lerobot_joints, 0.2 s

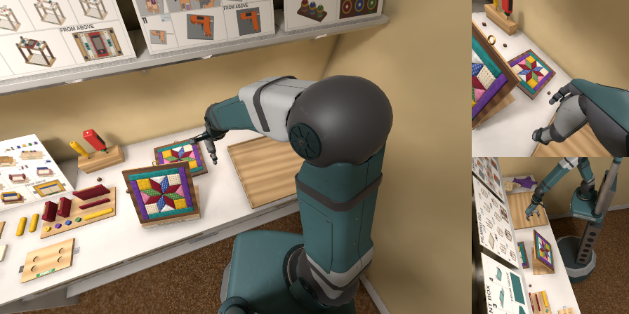R joints -42 20 114 27 12, 403 338 267, -30 -10 -95, 81 50 -31, 41, tips 15 8 125, 15 85 125, 7 43 74. Torso joints 724. Base. Head 9 56. Camera 10 183 864, 55 9 -83, 15 -99 0
{"j1.pos": -42.0, "j2.pos": 19.5, "j3.pos": 114.0, "j4.pos": 27.1, "j5.pos": 12.3, "grip.pos": 43, "thumb_x.pos": 15.4, "thumb_y.pos": 8.4, "thumb_z.pos": 124.9, "index_x.pos": 15.2, "index_y.pos": 85.2, "index_z.pos": 125.5, "middle_x.pos": 6.6, "middle_y.pos": 43.4, "middle_z.pos": 74.4, "t1.pos": 723.9, "forward.pos": 0.0, "left.pos": 0.0, "turn_left.pos": 0.0, "pan.pos": 8.8, "tilt.pos": 56.0}

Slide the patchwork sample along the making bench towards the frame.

{"j1.pos": -38.9, "j2.pos": 15.2, "j3.pos": 120.6, "j4.pos": 21.5, "j5.pos": 8.7, "grip.pos": 43, "thumb_x.pos": 15.6, "thumb_y.pos": 7.9, "thumb_z.pos": 124.9, "index_x.pos": 15.3, "index_y.pos": 85.6, "index_z.pos": 125.4, "middle_x.pos": 6.6, "middle_y.pos": 43.4, "middle_z.pos": 74.5, "t1.pos": 723.8, "forward.pos": -0.1, "left.pos": 0.0, "turn_left.pos": 0.0, "pan.pos": 8.9, "tilt.pos": 56.0}
